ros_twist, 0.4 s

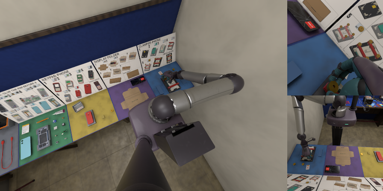R 388 -278 58, 3 1 -100, 94 34 3, 17, tips 16 31 124, 24 63 125, 6 64 125, -10 41 57, -22 41 51. Base. Camera -8 130 931, 33 -14 -93, -39 -92 0

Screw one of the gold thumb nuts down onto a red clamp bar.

twist: {linear: {x: -0.007, y: -0.006, z: -0.001}, angular: {x: -0.02, y: 0.00, z: -1.09}}
gripper: {position: 0.003}
thumb: {thumb_x: 0.000, thumb_y: 0.000, thumb_z: 0.000}
index: {index_x: 0.000, index_y: 0.000, index_z: 0.000}
middle: {middle_x: 0.000, middle_y: 0.000, middle_z: 0.000}
ring: {ring_x: -0.002, ring_y: 0.004, ring_z: -0.002}
little: {little_x: 0.000, little_y: 0.000, little_z: 0.000}
cmd_vel: {linear: {x: 0.000, y: 0.000}, angular: {z: 0.000}}
